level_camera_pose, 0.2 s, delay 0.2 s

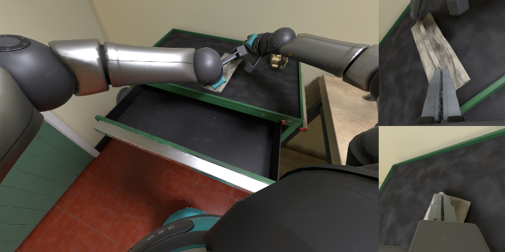R 205 321 627, -27 53 80, 80 59 -12, 2. L 97 320 439, 28 64 71, 56 50 -67, 2. Camera 1326, 0 81 58, 100 0 0
R551580407473553580580559488002 L524580360528564571556550433002

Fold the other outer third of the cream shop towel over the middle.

R554583405468547582574566491009 L527583358528563572548556432008
